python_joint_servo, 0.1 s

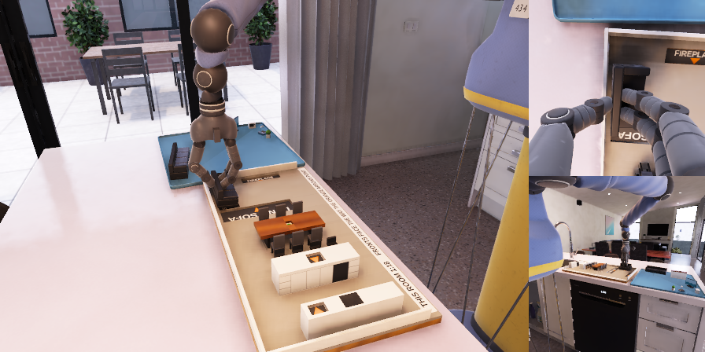R joints 99 28 -118 86 -68 7 -32, 868 -191 75, 3 -3 -100, -100 1 -3, 8, tips 0 -16 176, 15 14 177, -15 14 178. Torso joints 845. Base. Camera 992 678 515, -25 -86 -45, -96 29 -3
arm.servo_j([1.728, 0.487, -2.052, 1.498, -1.185, 0.121, -0.551])
arm.gripper.move(0.008)
arm.move_thumb(0.000, -0.016, 0.176)
arm.move_index(0.015, 0.014, 0.177)
arm.move_middle(-0.015, 0.014, 0.178)
torso.move(0.845)
base.move(0.000, 0.000, 0.000)

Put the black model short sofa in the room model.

arm.servo_j([1.726, 0.488, -2.051, 1.509, -1.182, 0.107, -0.538])
arm.gripper.move(0.000)
arm.move_thumb(0.000, 0.001, 0.168)
arm.move_index(0.015, 0.000, 0.172)
arm.move_middle(-0.015, 0.000, 0.172)
